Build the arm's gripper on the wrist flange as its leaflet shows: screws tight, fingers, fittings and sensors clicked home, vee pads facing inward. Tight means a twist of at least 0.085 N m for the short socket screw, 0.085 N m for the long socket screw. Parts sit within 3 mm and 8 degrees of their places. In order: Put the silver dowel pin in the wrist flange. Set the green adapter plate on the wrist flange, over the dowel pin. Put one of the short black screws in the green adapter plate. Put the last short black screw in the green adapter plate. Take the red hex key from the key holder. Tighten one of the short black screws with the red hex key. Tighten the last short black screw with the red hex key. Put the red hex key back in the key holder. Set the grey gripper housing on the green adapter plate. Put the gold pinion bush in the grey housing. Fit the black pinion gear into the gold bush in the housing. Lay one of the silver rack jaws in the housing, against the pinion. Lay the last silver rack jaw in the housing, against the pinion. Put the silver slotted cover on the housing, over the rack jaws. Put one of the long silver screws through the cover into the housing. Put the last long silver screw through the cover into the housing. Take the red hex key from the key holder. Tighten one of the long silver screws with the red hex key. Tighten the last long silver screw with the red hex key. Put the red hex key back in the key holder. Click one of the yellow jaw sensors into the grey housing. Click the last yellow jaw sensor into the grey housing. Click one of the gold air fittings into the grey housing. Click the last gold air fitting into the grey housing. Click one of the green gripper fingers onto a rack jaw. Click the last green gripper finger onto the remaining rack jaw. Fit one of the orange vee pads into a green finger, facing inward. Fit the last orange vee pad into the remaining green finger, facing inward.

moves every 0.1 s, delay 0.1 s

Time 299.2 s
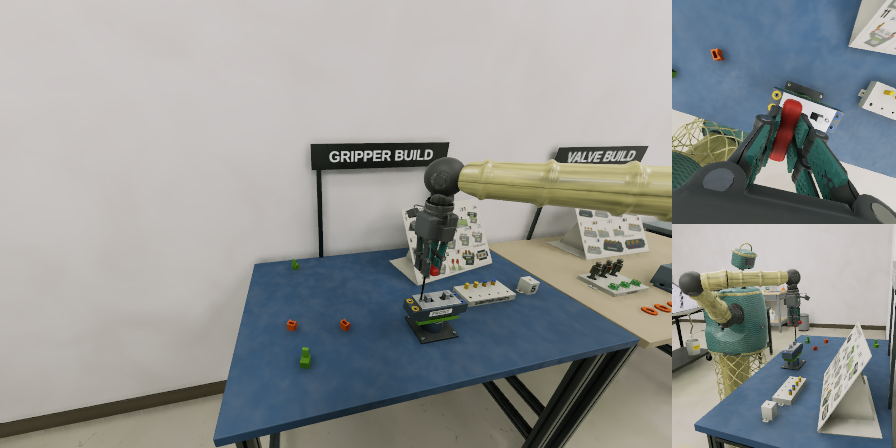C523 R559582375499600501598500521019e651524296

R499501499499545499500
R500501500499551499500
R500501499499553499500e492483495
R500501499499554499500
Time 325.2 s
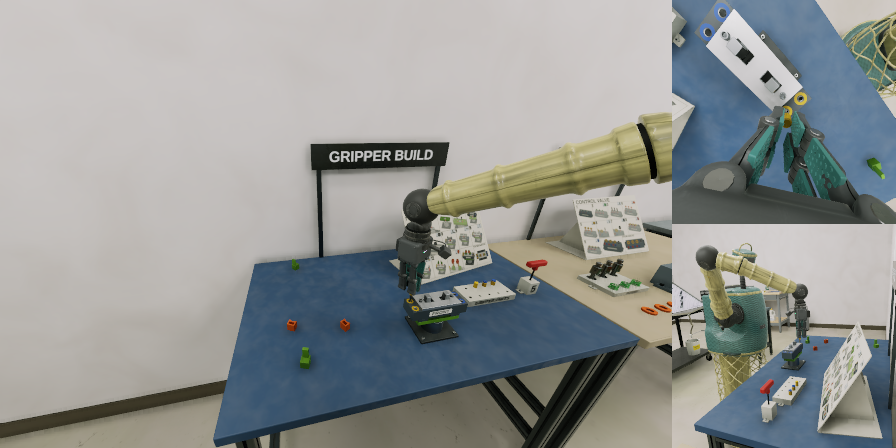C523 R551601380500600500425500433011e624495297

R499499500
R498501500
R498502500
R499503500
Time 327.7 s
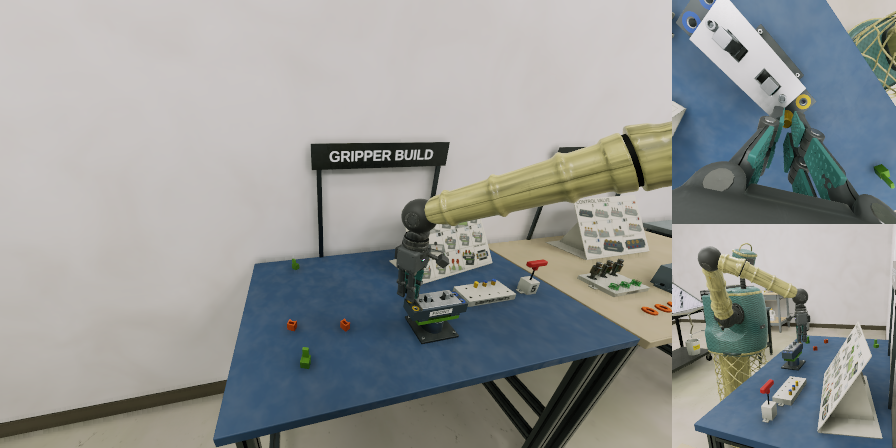C523 R551607380500600500425500433011e623497300

hold
hold
hold
hold
hold
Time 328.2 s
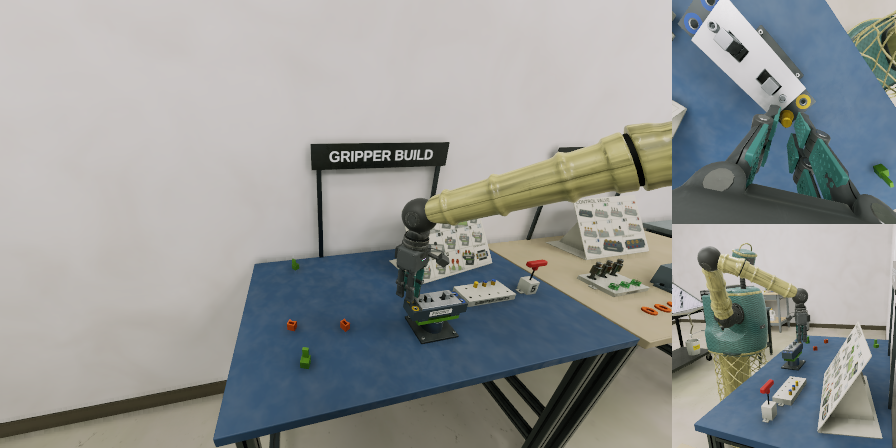C523 R551607380500600500425500433022e623497300

R501488501
R506477504500497500505
R523476511500490500500
R540483520500483500500e528518493
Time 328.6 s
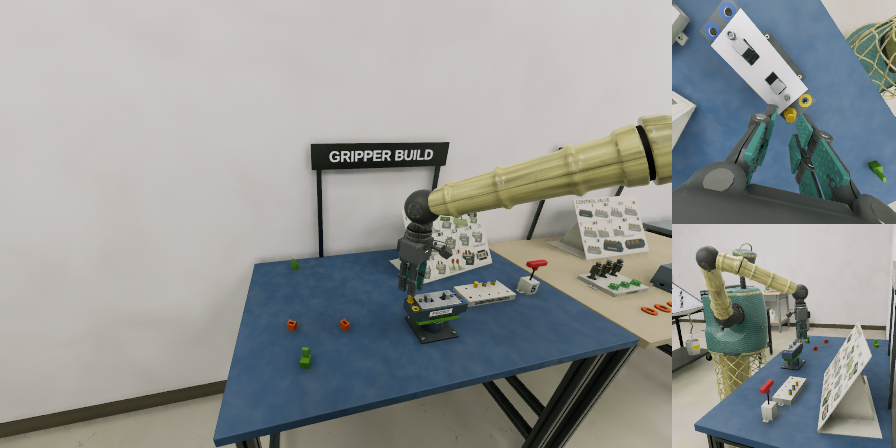C523 R553600382500600500428500430027e625496298

R550491526500480500500e531525496
R553497527500479500500e528526498
R552499526500478499500e525526500
R551500526500478499500e522525501
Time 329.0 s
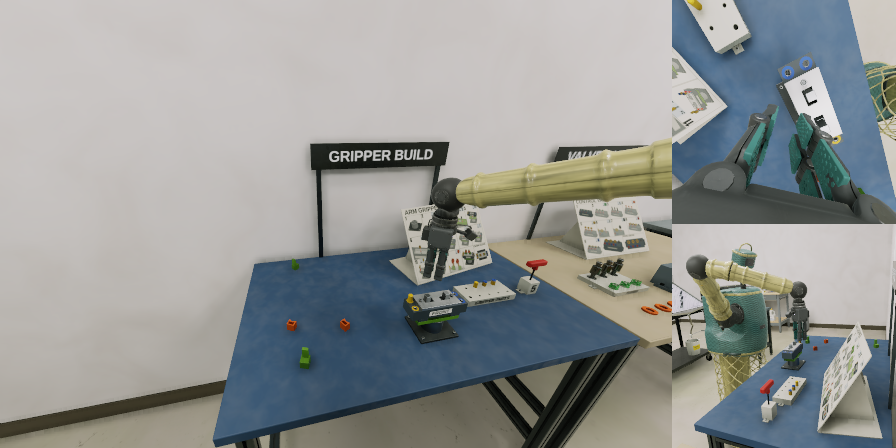C523 R578596394500600500456500410027e640509296

R552502526500479499500e519523501
R553503527501479500500e516522502
R552505526501479500500e514522504
R551508526501479499500e511522507
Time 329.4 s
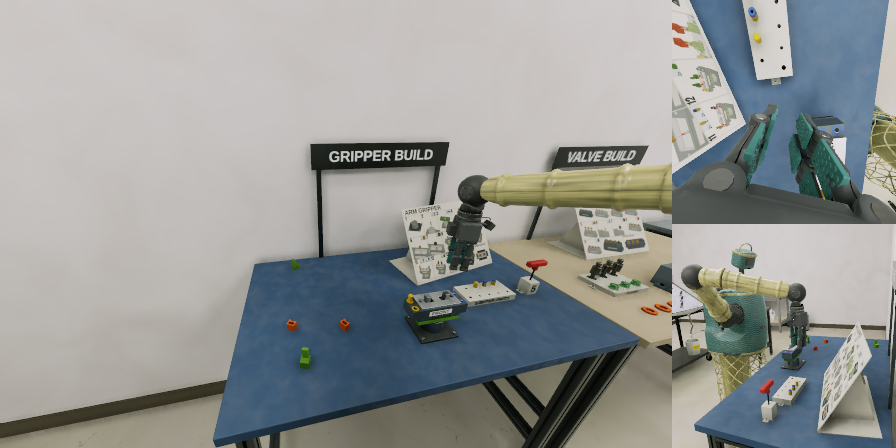C523 R601598406499600500487500401027e647519297

R549516525501479499500e509523509
R545524523500481499500e507524511
R536533518500485499500
R524539513501490499500
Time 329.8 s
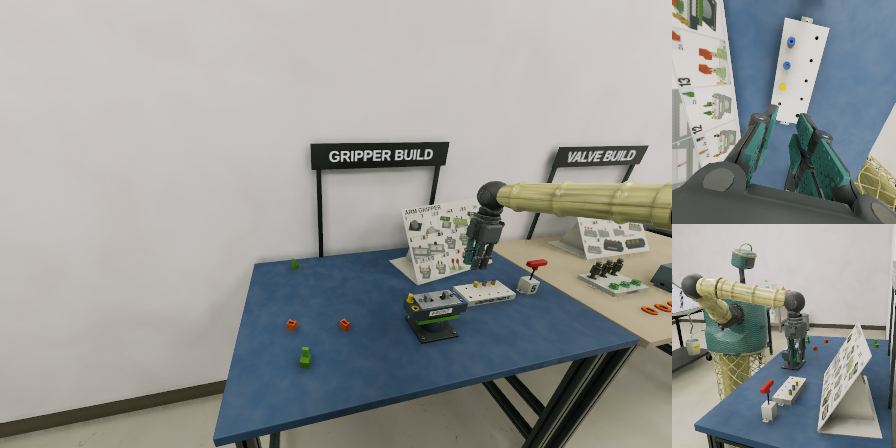C523 R619605415499600500513500401027e650527300

R512535506501495499500
R504526502501498499500
R499515501
R498508500
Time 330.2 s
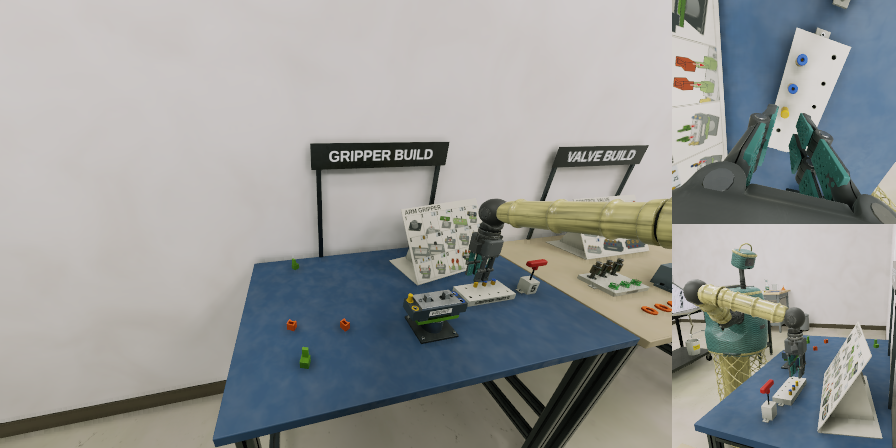C523 R625619417500600500520500402027e651533303

hold
hold
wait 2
R499500500
hold
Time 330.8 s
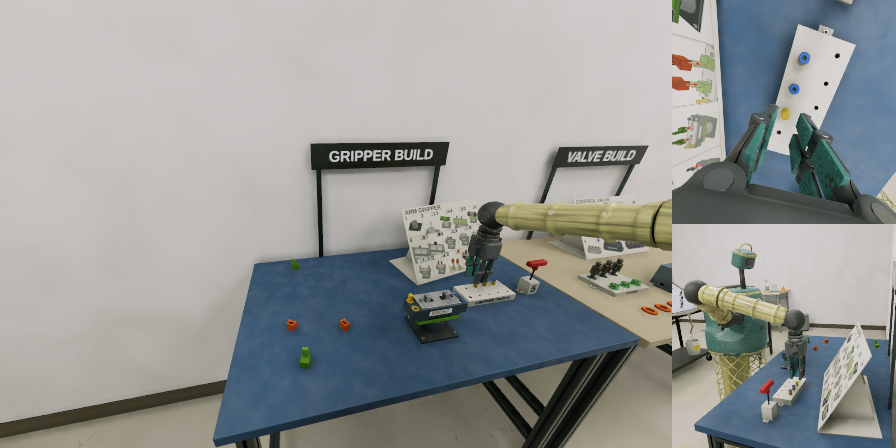C523 R624620418500600501520500402027e651534304

hold
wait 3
R500508499e503506501
R500516499
R500516500
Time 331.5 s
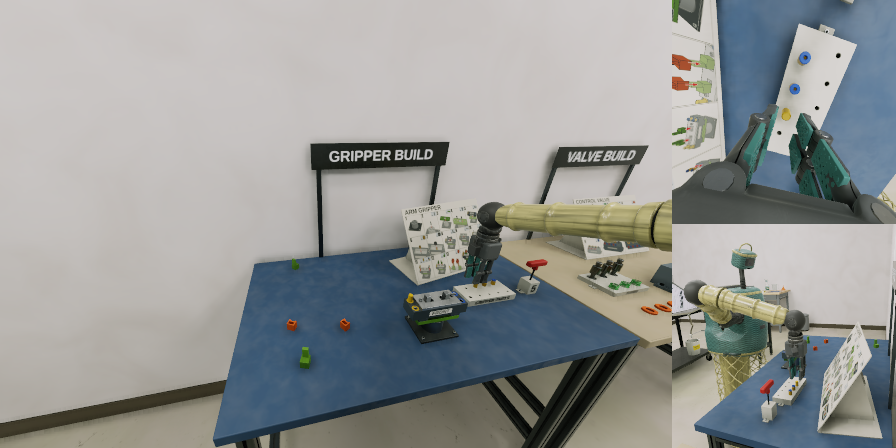C523 R625622418500600501520500402027e652535304

R499509500
R498502500
hold
R499500500500499500473
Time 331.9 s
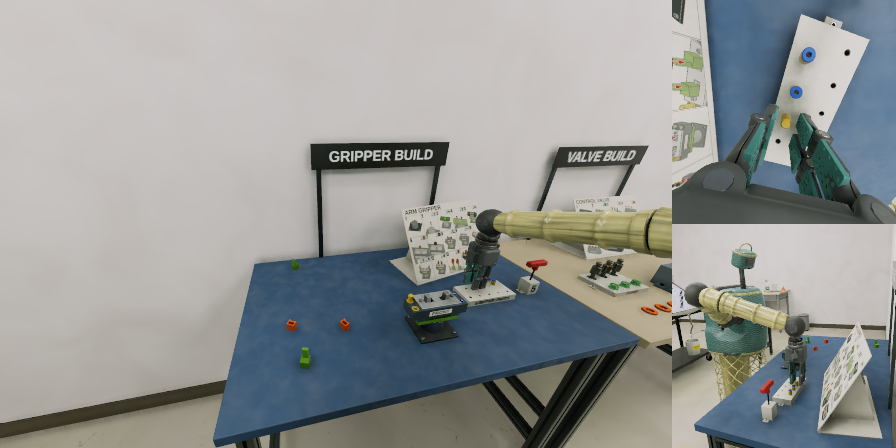C523 R624627418500600500520500402027e652536305

hold
R499499500
hold
hold
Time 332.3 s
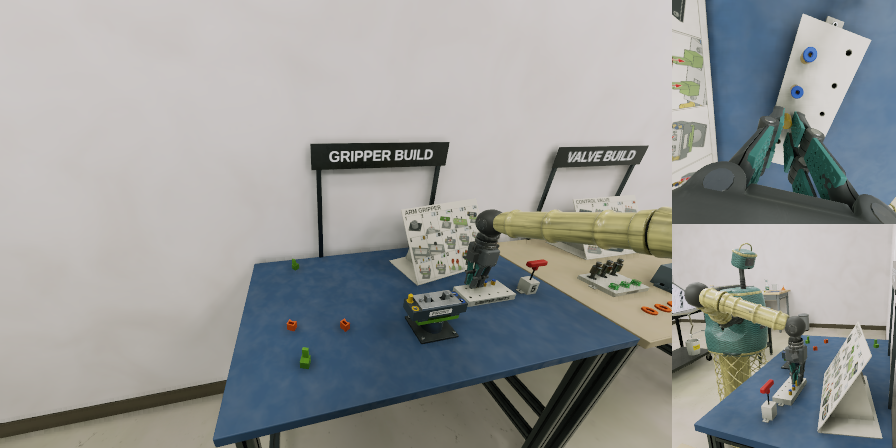C523 R624627418500600500521500402011e651536305

hold
R499488500
R499474499
R497460497500499500500e500488492
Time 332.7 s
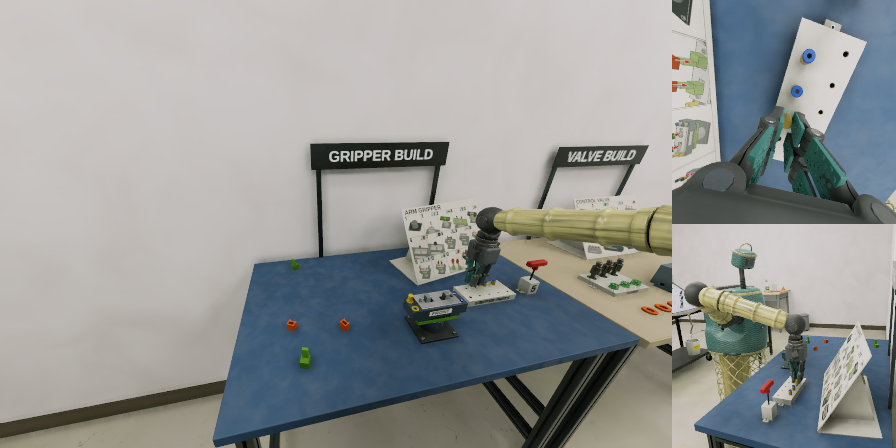C523 R624622418500600501521500402011e651534304

R492451495500497500500e499485490
R484449490499494500500e498483489
R475451484499490500500
R465459476499486500500
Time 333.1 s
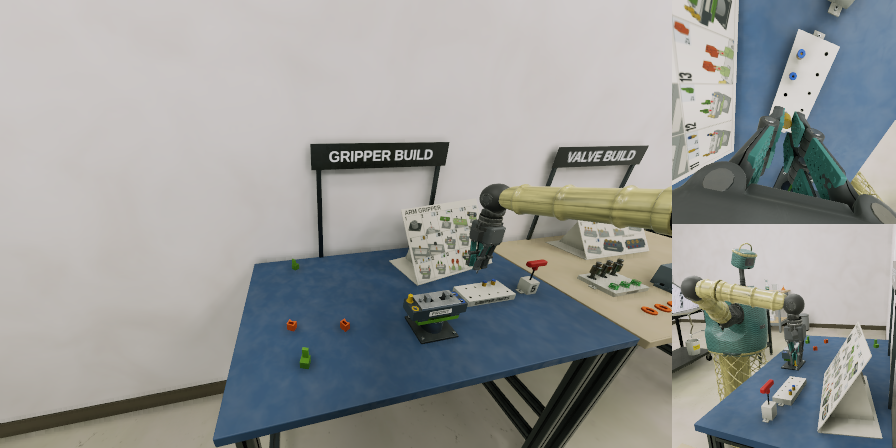C523 R619603414500600501528501404011e651529300

R458470470499483500500
R453481467499480500500e503491486
R451488467499479501500e503495490
R450493466499479501500e501495493
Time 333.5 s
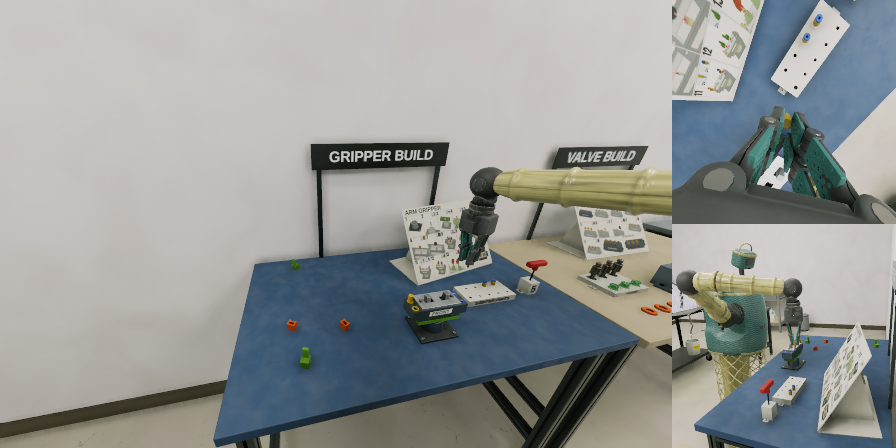C523 R598590400501600501556500417011e652522292

R448495465499479501500e499495495
R448497465499479501500e498495497
R449498465499478501500e496494500
R450500465499478501500e494493502
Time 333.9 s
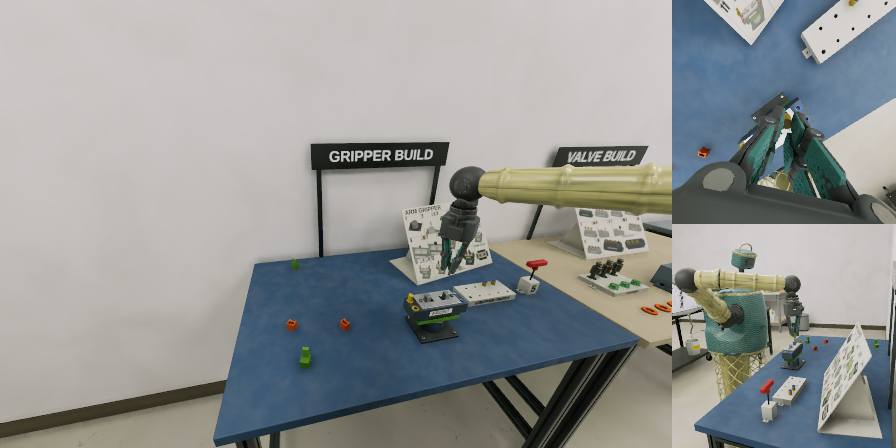C523 R579589386501600501577500436011e651520291

R450503466499479501500e492493505
R454511469499481501500e492496509
R460519473500484501500e492499511
R474523483500489501500e495502510
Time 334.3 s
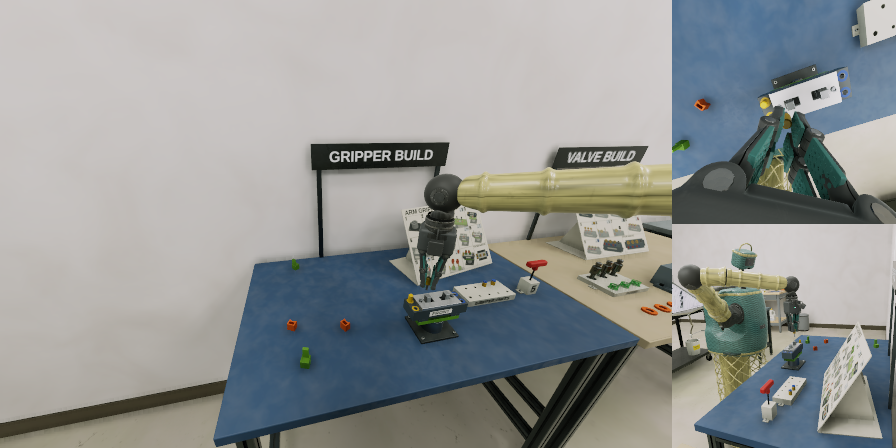C523 R557593371501600501594500465011e647516294

R487523491499495501500e498506509
R495518497499498501500
R499510499
hold
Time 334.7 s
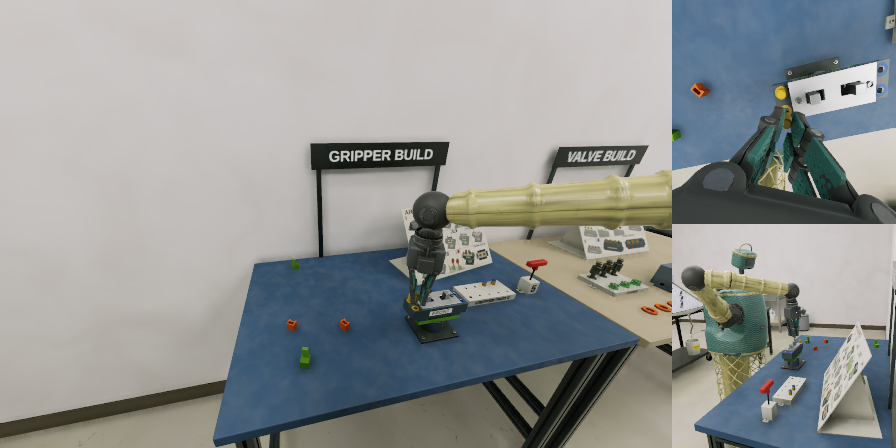C523 R553600368500600500595500469011e646518297

hold
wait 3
R500500500
hold
hold
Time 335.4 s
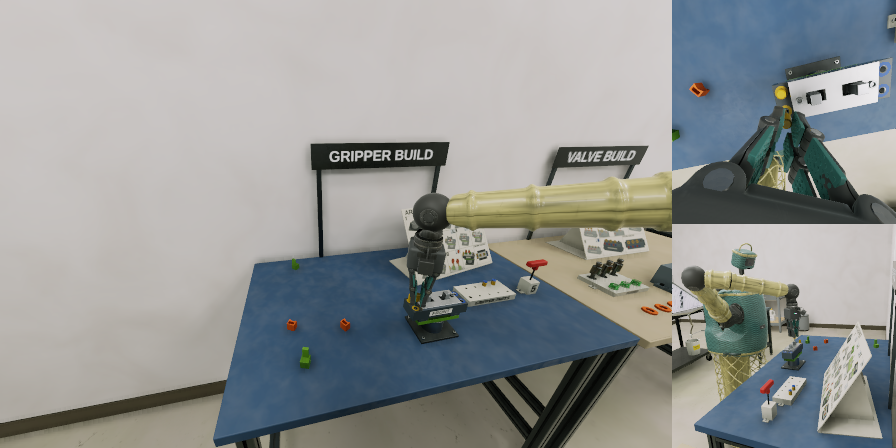C523 R553601368500600500595500469011e647518297

hold
R499502499
R500504499
R500504499
R500504500
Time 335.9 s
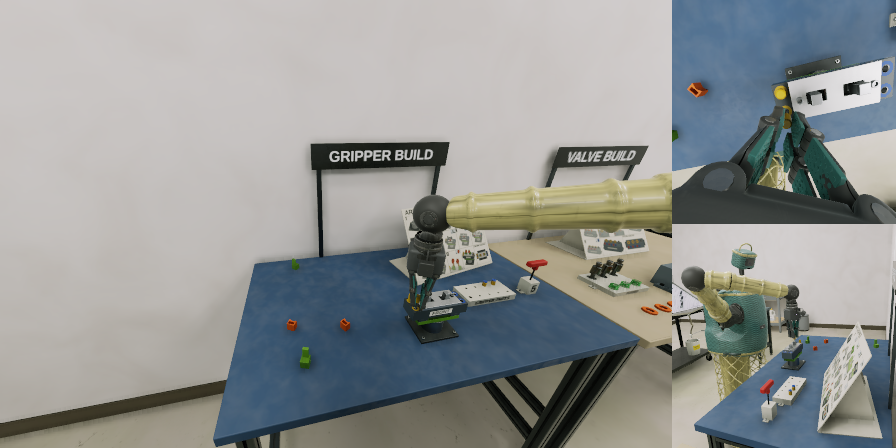C523 R553602368500600500595500469011e647518297

R499504500
R499504500
hold
hold
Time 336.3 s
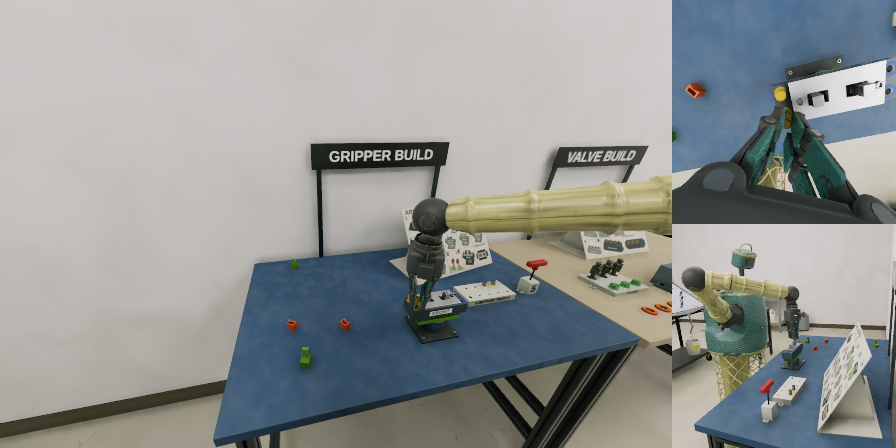C523 R553604368500600500595500469011e647519297

hold
R500506499
R500513499
R500514499
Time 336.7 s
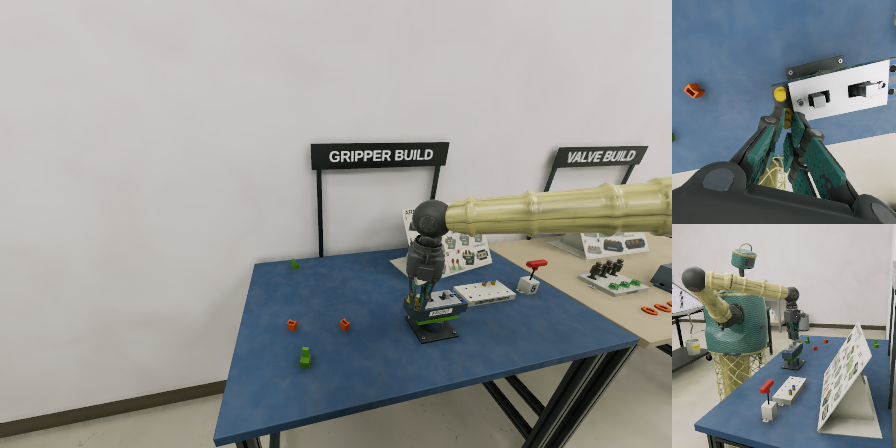C523 R554606368500600501595500469011e647519298

R500511499
R500510499
hold
R500505500
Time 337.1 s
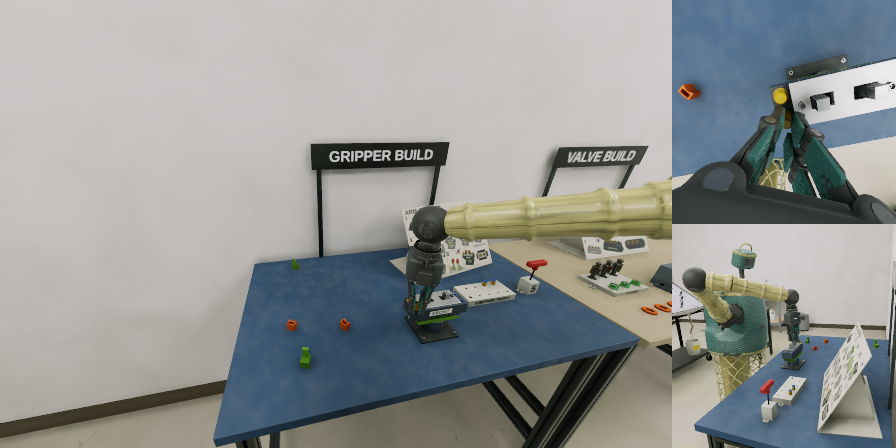C523 R553608369500600501595500470011e647520298

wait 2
R500502499
R500499499
R500498499
hold
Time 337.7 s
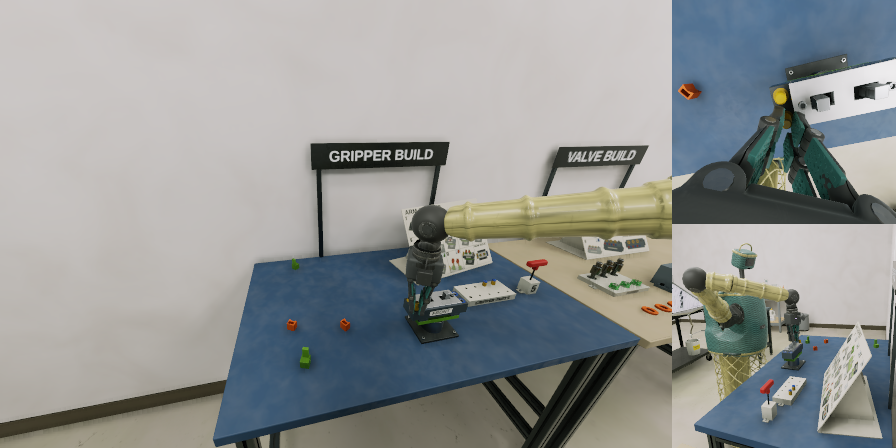C523 R553607368500600500595500469011e646520298

hold
R500498499500501500510
hold
hold
hold
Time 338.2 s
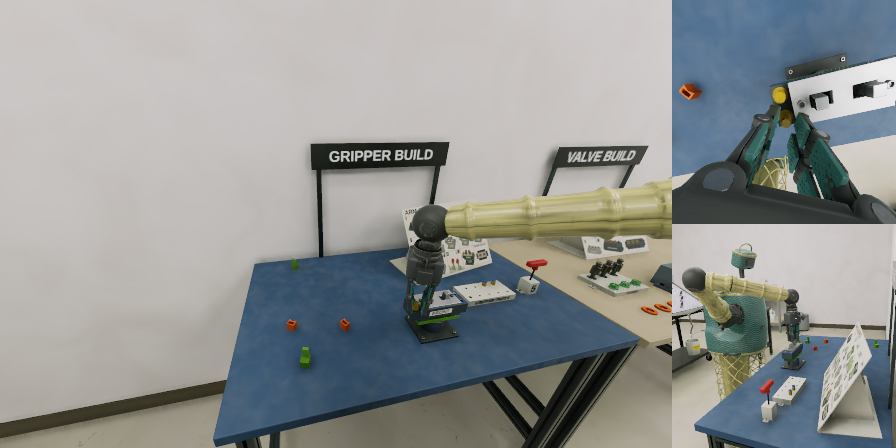C523 R553607368499600500595501469022e647520298

R499500501
R499500500
hold
hold
hold
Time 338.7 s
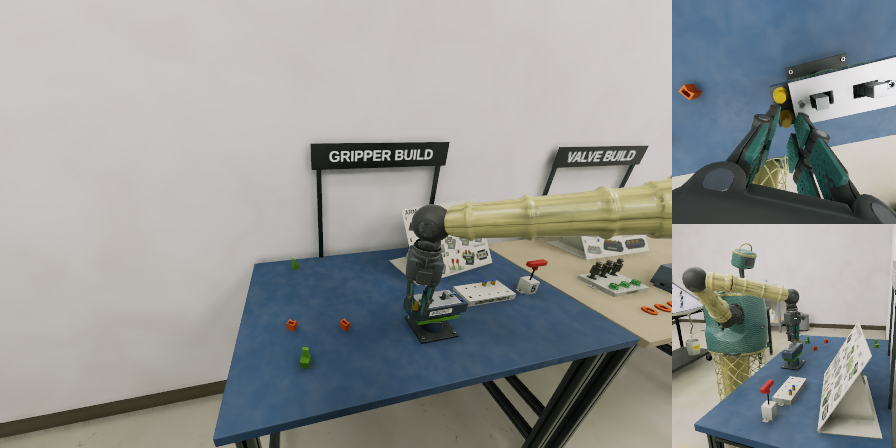C523 R553607368500600500595501469022e646519298

R502488502
R507476505500502500504e503497493
R522475514500508500500e508501489
R539482524500514499500e511505488
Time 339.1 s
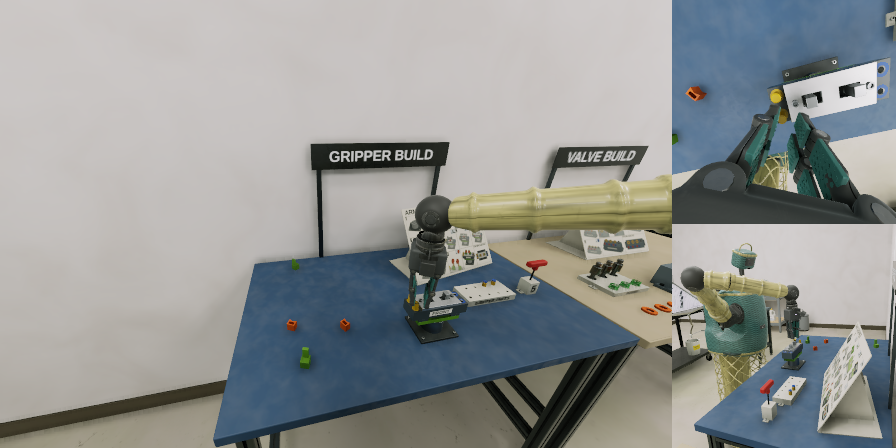C523 R558599371500600500593501463026e649519295

R548490530500517499500e512508490
R550494532500519500500e511508492
R549497532500519500500e508508495
R550500532500519499500e506508497
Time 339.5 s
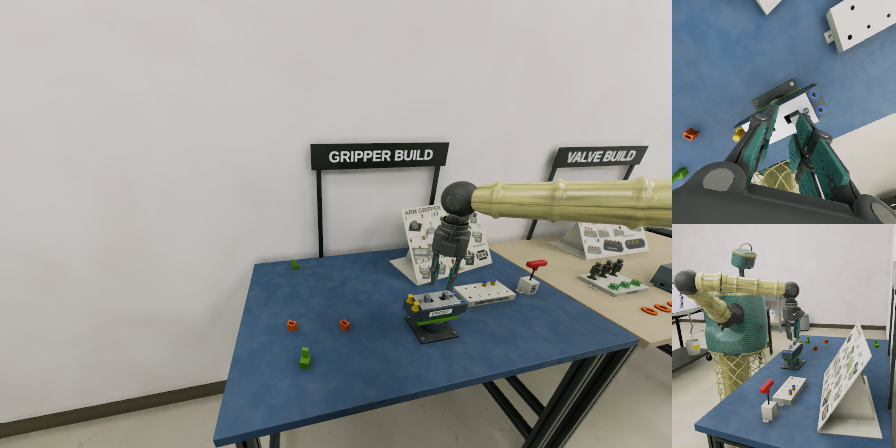C523 R580596385499600500580501439026e653523291

R551501531500518498500e504507499
R551501532501518498500e503506501
R550501532501519499500
R550501532501519499500
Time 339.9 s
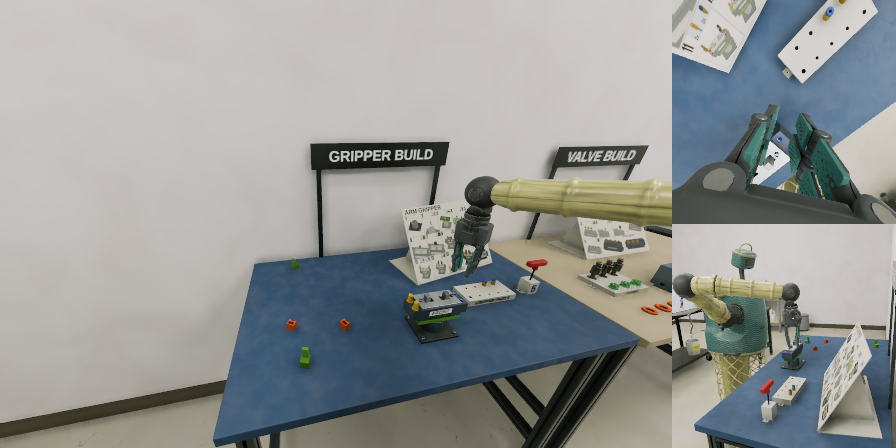C523 R602596399499600500559500420026e655526292

R550503532500518499500
R550507531500518499500e497507513
R547514530501518499500e497510515
R545523528501517498500e496512517
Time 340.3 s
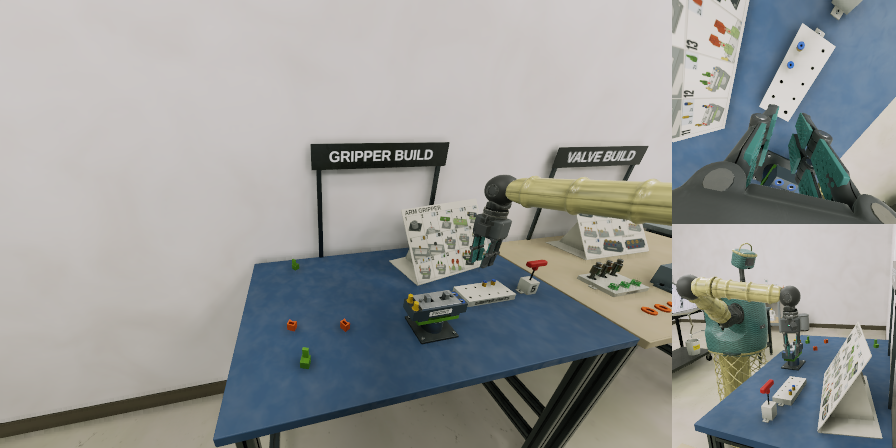C523 R624600412499600499535500406026e653529297

R535533523501513498500e497515517
R523538516501509499500
R512534509501505499500
R504526504
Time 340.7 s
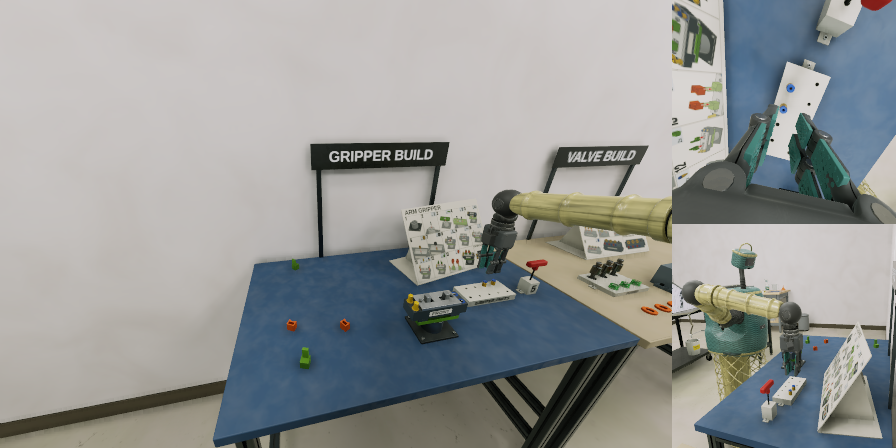C523 R636613420500600499521499402026e652534302

R500516501
R499509499
hold
hold
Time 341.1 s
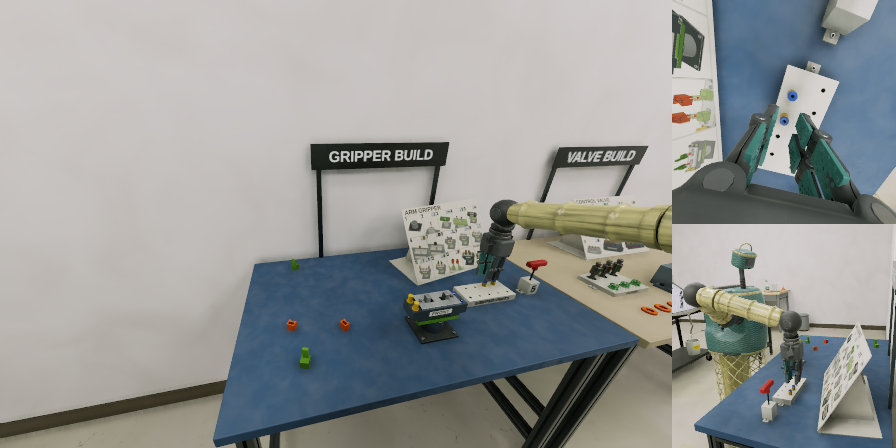C523 R636620420500600500521500402026e652537304

hold
hold
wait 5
R500509499500501500496
R500517499
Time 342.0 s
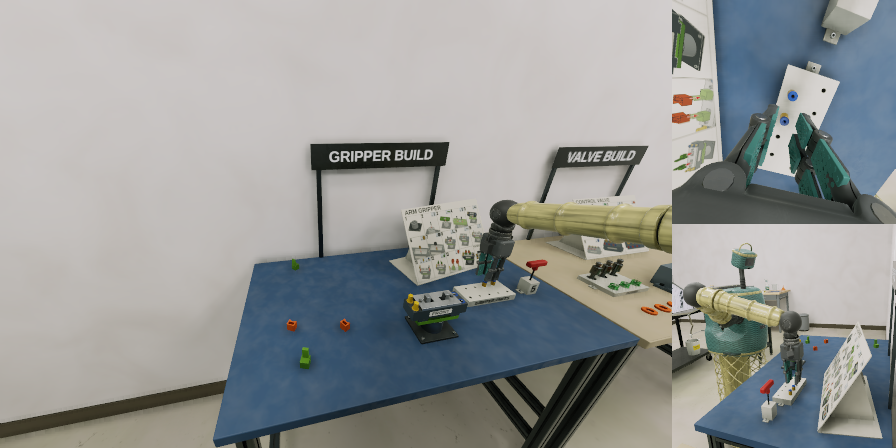C523 R636621420500600500520500402023e653537304

R500515499
R499508500
hold
hold
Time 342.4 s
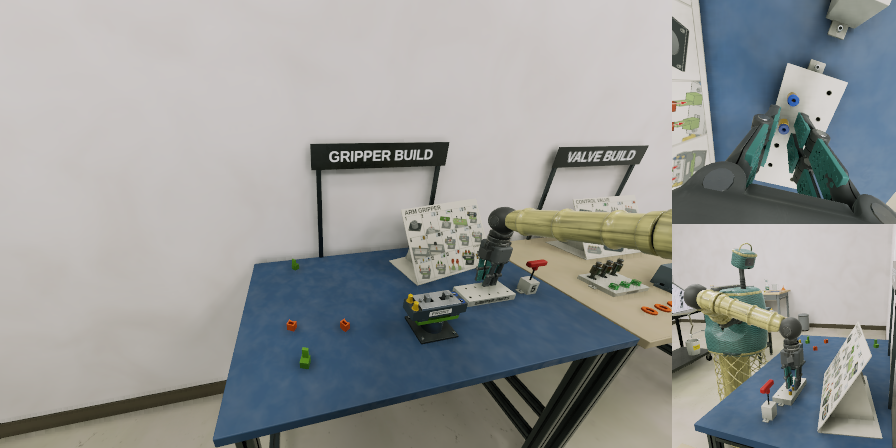C523 R636626420500600500520500402022e653538305

R499500500500500500478
R499500500
hold
hold
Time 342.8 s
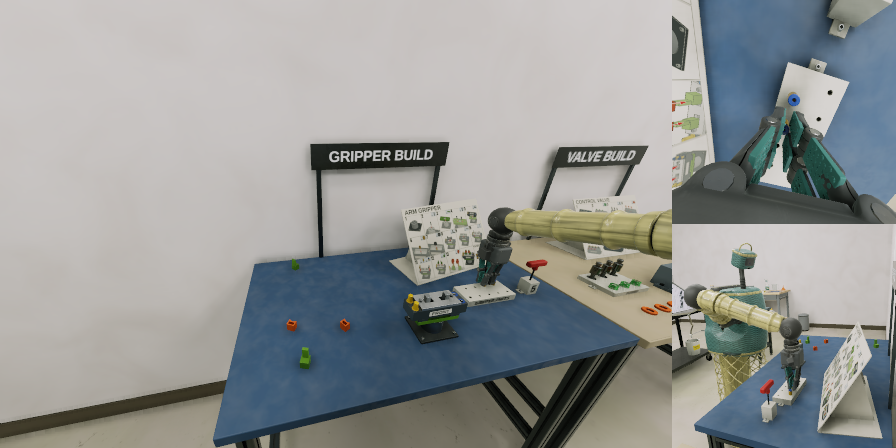C523 R636626420500600500520500402008e653538305

hold
hold
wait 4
R500486498e502499496
R497472496e502493492
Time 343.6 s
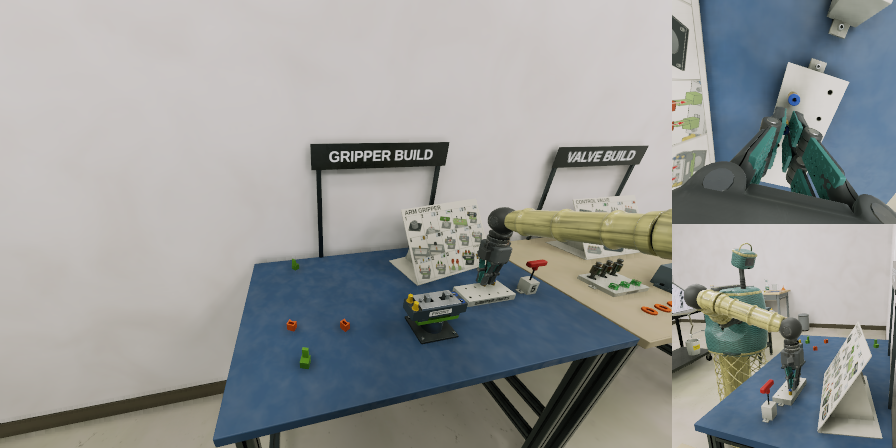C523 R636625420500600500520500402008e653538305

R486463488e502486487
R474460479e503481481
R465465470e506482477
R459472464e507485476
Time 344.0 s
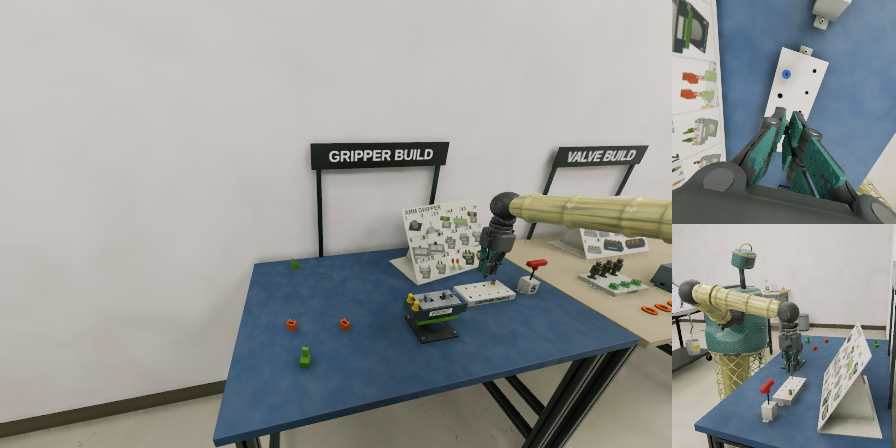C523 R629610413501600501520501402008e654533299

R457480462e506488478
R457484460e506490479
R456487459e505491481
R456489460e503491484
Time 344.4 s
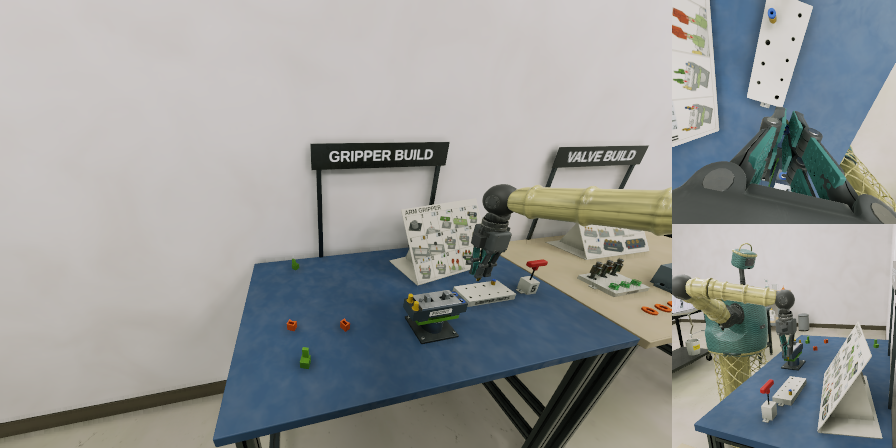C523 R608601394501600501520501402007e658526286

R458492462e501492487
R461495466e501493490
R471502474
R482509484
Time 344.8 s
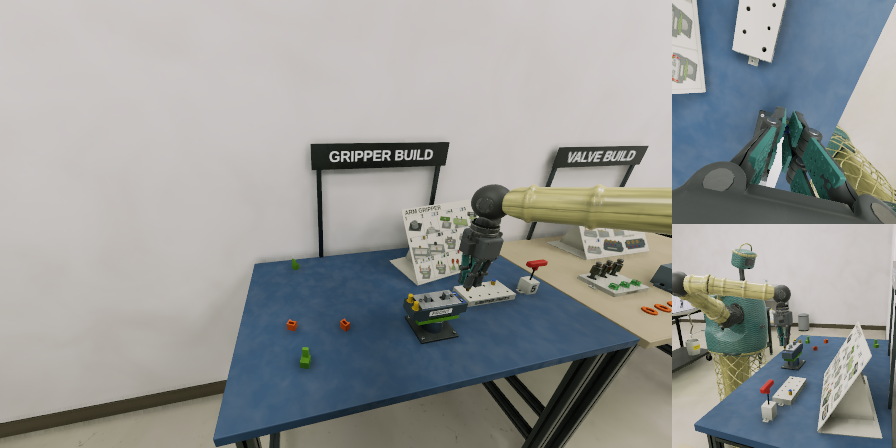C523 R592599380501600501520501402007e659523281

R491510493
R497507498
R499503500
hold
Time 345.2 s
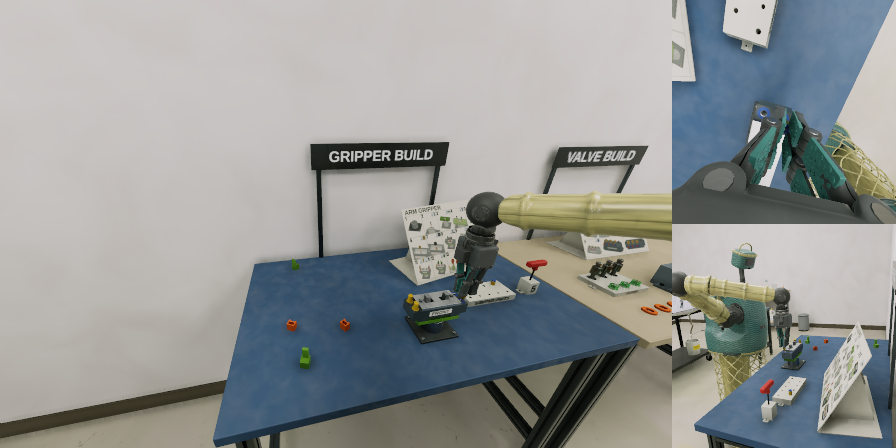C523 R590602378500600500520500402007e658523282

hold
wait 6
R498501500
R498503500
R499505500
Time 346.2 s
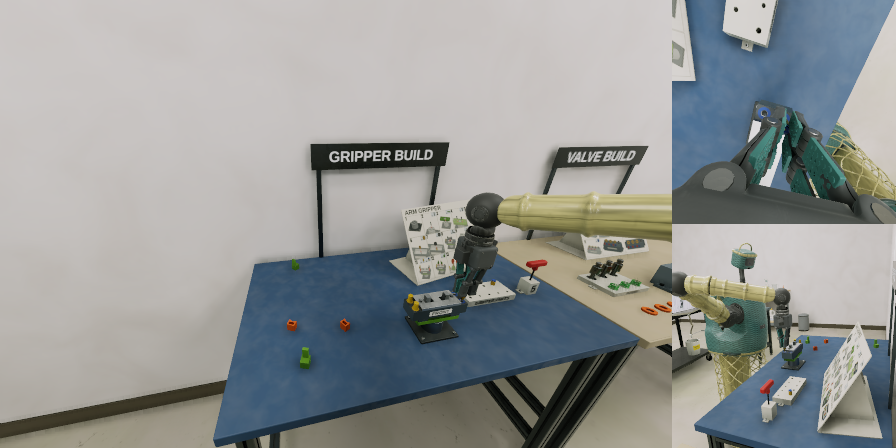C523 R590603378500600500520500402007e658523282

R500505500
R500504500
R499503499
R499503499
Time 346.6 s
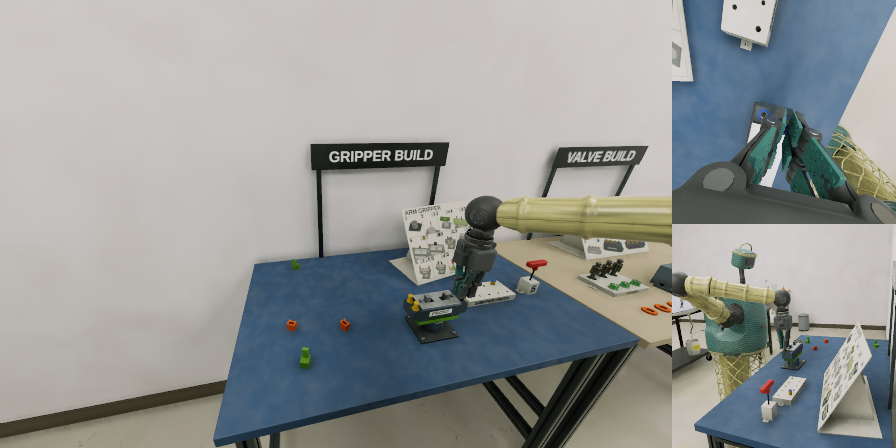C523 R590605378500600501520500402007e658524282

R499502499499499500500
R499502500
hold
hold
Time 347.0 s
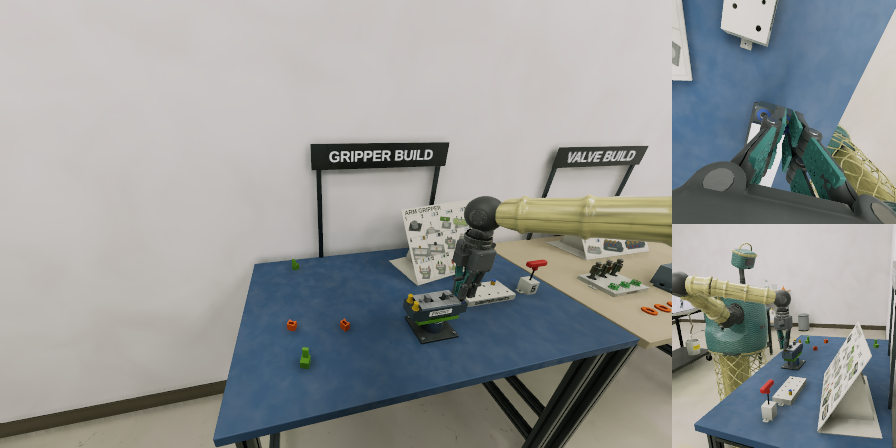C523 R590605378500600500521500402007e658524283

R499506499
R499510499
R499511499
R499511500
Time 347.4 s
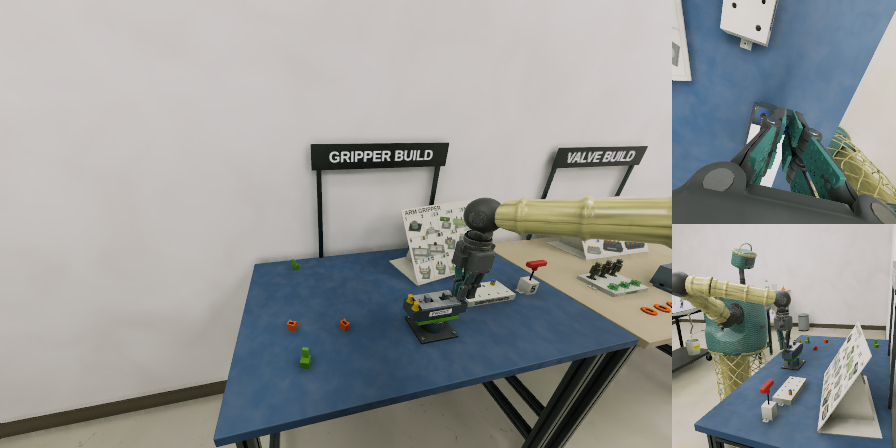C523 R590606379501600501521500402007e658524283

R499511500
hold
hold
R499504499
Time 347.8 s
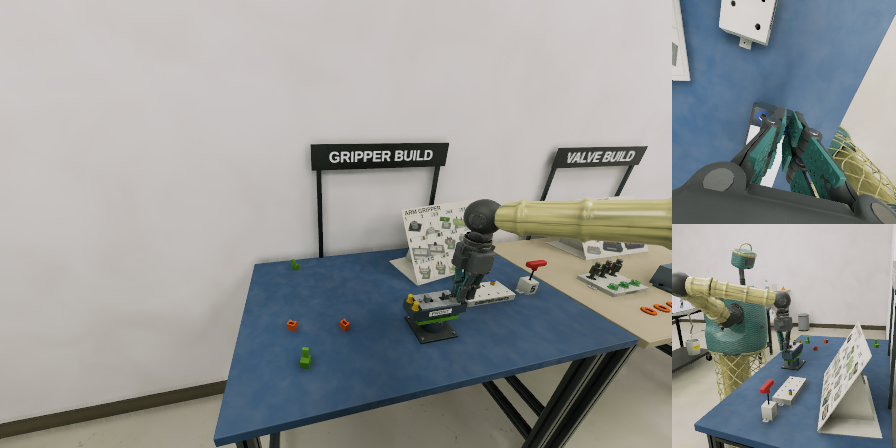C523 R590607379500600500521500402007e658524284

R499501499
R499499500
R498498500e501502501
R499497499e501502500
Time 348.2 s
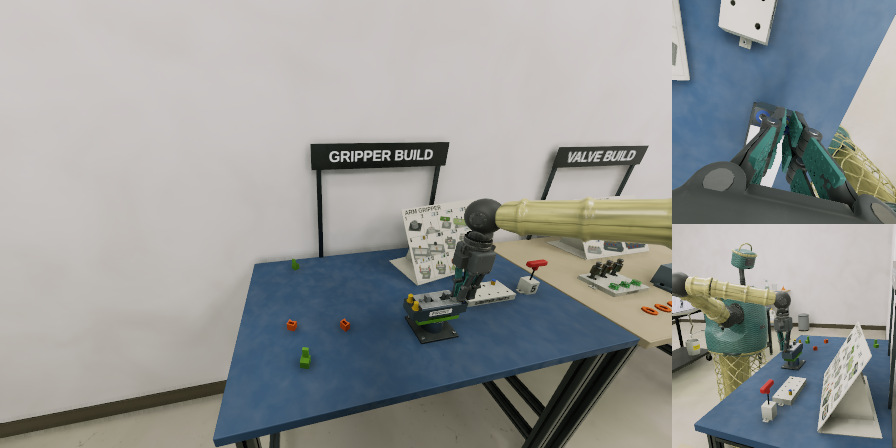C523 R590606378500600500521500402007e658525283

hold
hold
R499498499500500500510
R499498499500500500505
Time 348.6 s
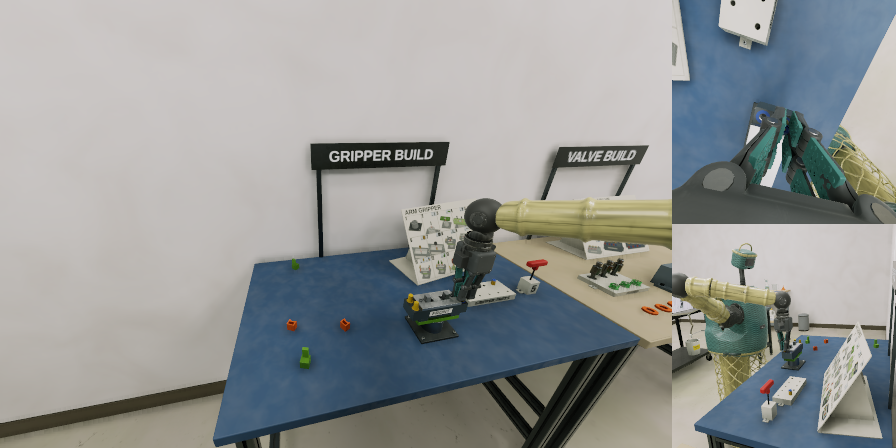C523 R590606378500600500521500402012e659525283

hold
hold
hold
hold
hold
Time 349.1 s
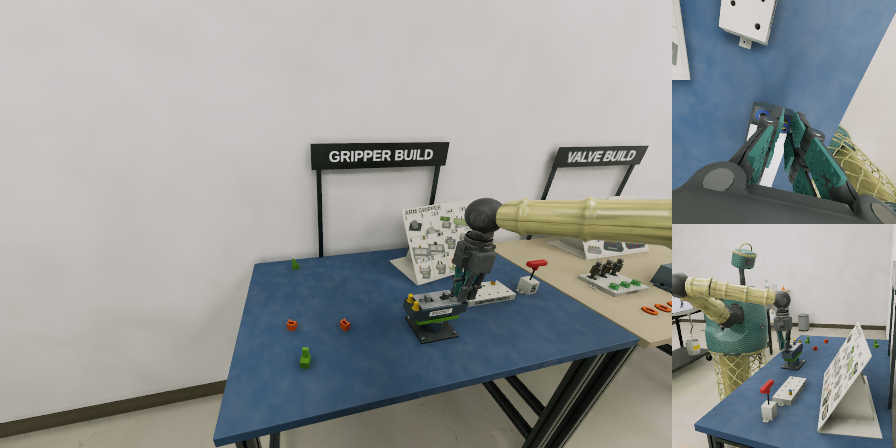C523 R590606378500600500521500402013e659525283

hold
R499500500
R499500501
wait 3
R502488503500505500500
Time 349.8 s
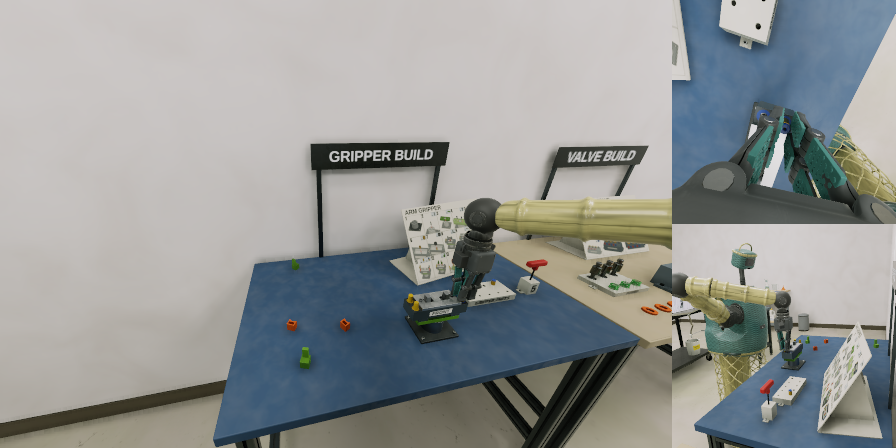C523 R590606378500600500521500402013e658525283

R507478507500513499513
R516480513500528499500
R524490520500542500500e494490501
R529498524500548500500e493492504
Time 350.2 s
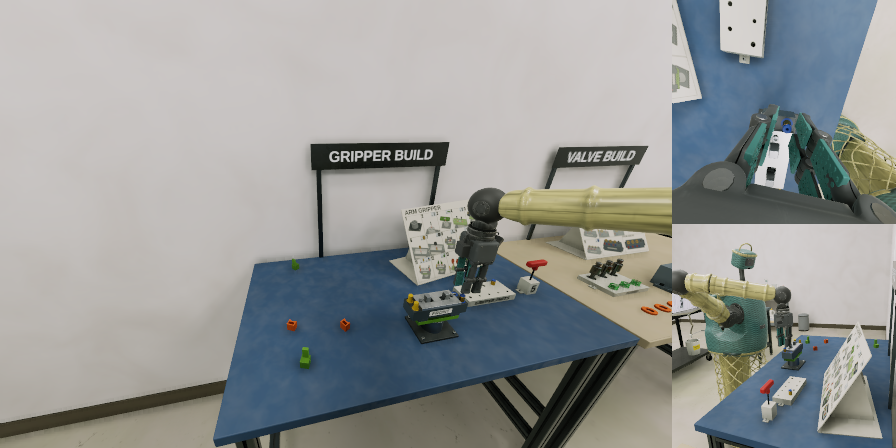C523 R595599383500600500489500401026e656520282

R530503524500548499500e491491506
R530504523500548499500e490491507
R529505522500549499500e489491509
R530506523500549499500e488491511
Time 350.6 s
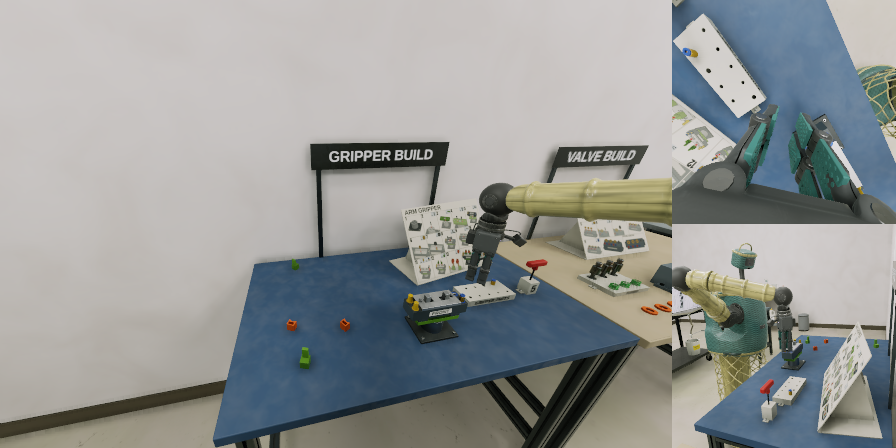C523 R609600393499600499424499435026e652516286

R530507523500548499500e487491513
R530507523501549498500e485491514
R529506523501549498500e484493516
R529505524501548499500e484495518
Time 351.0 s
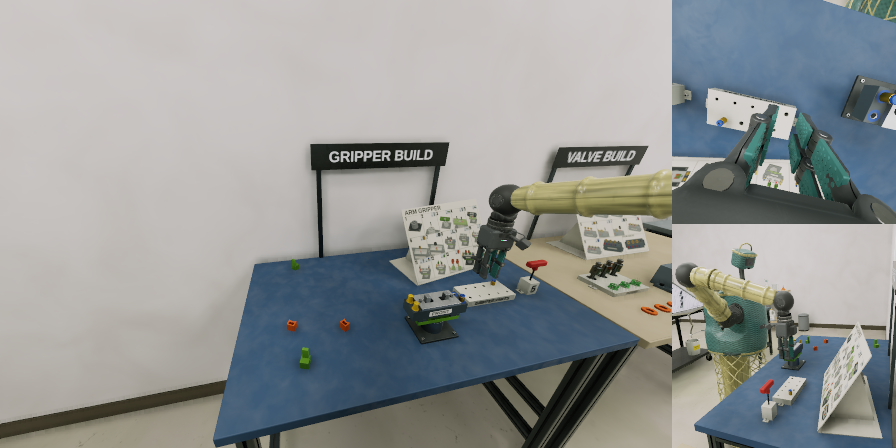C523 R622604404500600499400500505026e645513292

R529507524500548499500e483496520
R529509523500549499500e483498522
R529511523501549499500e483501523
R528515523501546499500e483504525
